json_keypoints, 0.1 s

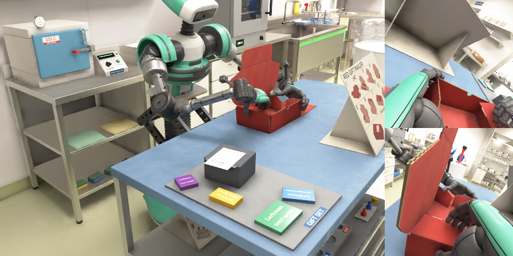R 524 -111 929, -31 36 -88, 13 93 33, 53, tips 15 13 124, 21 80 125, 4 81 125, -12 81 122, -27 82 109. L 564 91 921, 8 -98 -19, -100 -8 3, 96, tips 23 27 114, 21 -121 115, 4 -121 116, -12 -121 113, -28 -113 96. Base. Camera 1266 -1240 1424, -64 66 -39, 73 68 -3
{"right": {"points": [561.0, -153.3, 1035.2, 519.7, -144.7, 917.1, 529.1, -76.6, 941.3], "thumb": [14.9, 12.5, 124.3], "index": [20.8, 80.3, 125.2], "middle": [4.0, 80.5, 124.9], "ring": [-12.5, 81.5, 121.6], "little": [-27.4, 82.4, 109.0]}, "left": {"points": [555.0, 208.7, 943.3, 506.4, 86.4, 922.2, 621.9, 96.1, 919.0], "thumb": [23.5, 27.5, 114.3], "index": [21.0, -120.7, 114.6], "middle": [4.4, -121.2, 115.7], "ring": [-12.3, -121.0, 112.7], "little": [-28.5, -113.1, 95.7]}, "base": [0.0, 0.0, 0.000]}

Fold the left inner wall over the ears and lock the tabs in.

{"right": {"points": [561.3, -153.4, 1036.8, 519.7, -146.6, 918.1, 529.6, -74.8, 943.6], "thumb": [14.9, 10.5, 124.3], "index": [20.7, 82.5, 125.4], "middle": [4.0, 82.8, 125.2], "ring": [-12.5, 82.9, 121.6], "little": [-27.5, 84.0, 109.0]}, "left": {"points": [553.0, 208.6, 941.6, 504.3, 86.4, 920.0, 620.0, 95.7, 918.6], "thumb": [15.5, 32.5, 111.3], "index": [21.4, -124.8, 111.5], "middle": [4.4, -124.4, 112.9], "ring": [-12.2, -124.9, 110.0], "little": [-29.5, -120.1, 88.7]}, "base": [-0.1, -0.1, 0.000]}
